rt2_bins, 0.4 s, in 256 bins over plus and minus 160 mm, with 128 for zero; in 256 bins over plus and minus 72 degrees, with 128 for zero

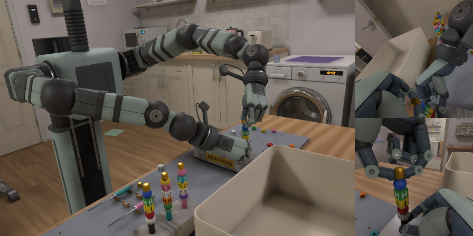R 664 92 67, -6 74 -67, 100 8 0, 1, tips 13 28 104, 14 47 105, 6 37 55, -8 36 49. L 662 100 141, -19 -18 -96, -71 70 0, 2, tips 14 -27 90, 16 -47 91, 5 -38 53, -8 -36 47. Base. Camera 1002 -510 410, -66 68 -32, 74 67 -8

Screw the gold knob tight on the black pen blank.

0 128 128 128 128 128 128 255 128 129 128 128 127 127 128 129 126 128 129 127 128 128 128 129 128 125 241 127 135 131 127 121 131 128 128 128 128 129 129 128 128 128
